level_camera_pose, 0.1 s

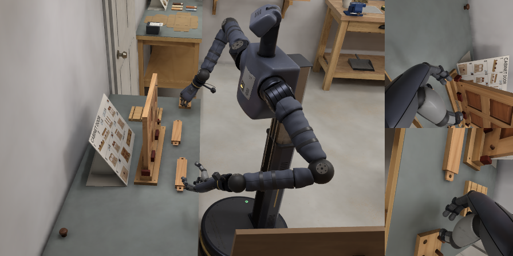R 26 1191 2008, -15 83 54, -63 34 -70, 24, tips 15 27 124, 24 66 125, 6 67 125, -10 40 66, -21 39 59. L 44 1056 1214, -54 -4 84, 58 -74 34, 67, tips 15 -6 124, 24 -88 126, 6 -88 126, -10 -40 66, -22 -39 59. Base. Camera 1268, 3 56 82, 100 -5 0
R506798752485583554437534430024t500500500i500500500m500500500r500500500l500500500 L511764553446496584558426534067t500500500i500500500m500500500r500500500l500500500 B500500500

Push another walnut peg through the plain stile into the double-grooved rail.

R508798758493590544430526434024i499500500 Ll501500499
